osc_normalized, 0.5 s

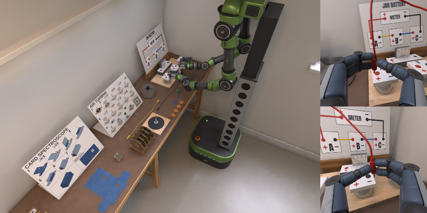R 497 -96 975, 95 -29 -5, -29 -95 12, 5, tips 0 -12 127, 12 10 130, -12 11 130. L 503 106 982, 99 -12 4, -11 -97 -21, 5, tips 0 13 127, 12 -8 130, -12 -9 130. Base. Camera -161 1421 2138, 34 -59 -73, -87 -48 -2

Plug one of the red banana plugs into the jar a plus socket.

[0.246, -0.005, -0.122, 0.095, -0.074, -0.075, 1.00, 0.000, 0.000, 0.000, 0.000, 0.000, 0.000, 0.000, 0.000, 0.000, 0.238, -0.022, -0.117, -0.135, 0.048, 0.095, 1.00, 0.000, 0.000, 0.000, 0.000, 0.000, 0.000, 0.000, 0.000, 0.000, 0.000, 0.000, 0.000]
